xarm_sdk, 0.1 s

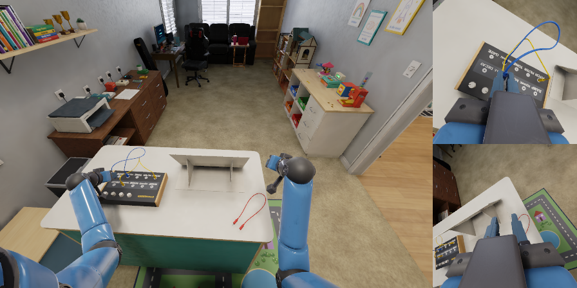R 555 -200 364, 71 2 -71, -24 -93 -27, 30. L 590 575 179, 68 7 -73, 25 -96 14, 11. Base. Camera 92 5 887, 74 4 -67, 6 -100 0
right.set_servo_cartesian([555.3, -200.0, 363.9, -159.5, -40.8, -28.0])
right.set_gripper_position(267)
left.set_servo_cartesian([590.4, 575.5, 178.5, 168.9, -42.2, 21.8])
left.set_gripper_position(98)
base.move(0.0, 0.0, 0.0)

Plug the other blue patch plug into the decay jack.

right.set_servo_cartesian([555.1, -199.9, 363.9, -159.5, -40.9, -28.0])
left.set_servo_cartesian([597.2, 607.2, 163.5, 174.0, -51.2, 16.3])
left.set_gripper_position(5)
